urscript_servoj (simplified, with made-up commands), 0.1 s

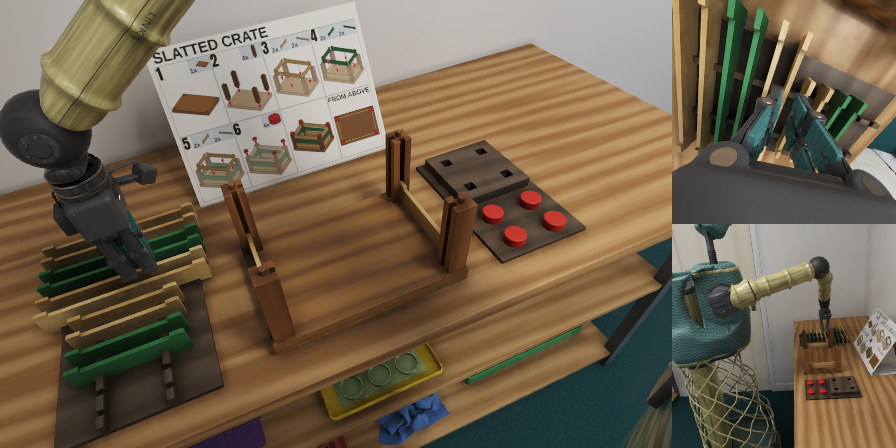R joints 104 -3 49 80 115 54 -9, 748 190 896, 0 0 -100, -98 19 0, 16. Torso joints 753. Base. Camera 213 162 1361, 60 -37 -71, -60 -79 -9
servoj([1.8080, -0.0489, 0.8603, 1.4007, 2.0053, 0.9395, -0.1615])
rq_move(218)
set_torso([0.753])
set_base([0.000, 0.000, 0.0000])

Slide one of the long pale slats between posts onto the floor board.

servoj([1.7977, -0.0610, 0.8492, 1.3848, 2.0055, 0.9287, -0.1078])
set_base([0.000, 0.000, 0.0002])
